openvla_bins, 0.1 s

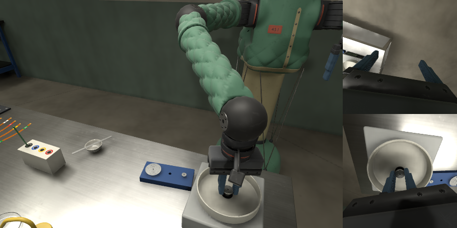R 141 185 520, 1 85 53, -100 -1 3, 24. L 495 -100 574, 1 84 54, 97 13 -22, 110. Camera 524, -1 -85 -53

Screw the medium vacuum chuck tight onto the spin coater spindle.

128 128 128 128 163 151 40 128 128 128 128 128 128 255
